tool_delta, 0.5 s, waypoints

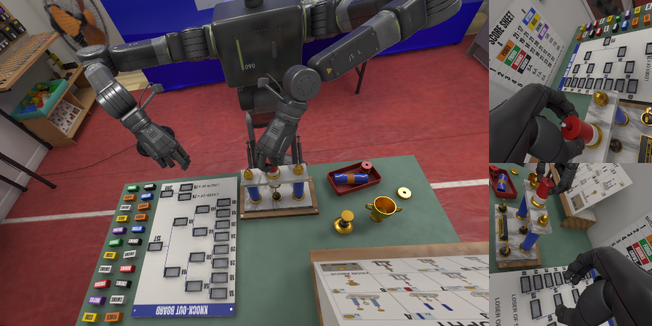R -292 509 409, 1 100 0, 76 -1 -64, 38, tips 15 20 124, 23 73 125, 6 73 125, -10 40 66, -21 39 59. L -19 520 379, -1 100 0, 71 1 71, 26, tips 15 -25 124, 23 -66 125, 6 -65 125, -11 -43 56, -22 -42 51. Base. Camera 1641, -15 80 59, 98 18 0

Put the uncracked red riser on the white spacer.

R500500500500500501499t500500500i500500500m500500500r500500500l500500499 L500500500499500500502t500501500i500499500m500499500r501500500l501501501 B499500500
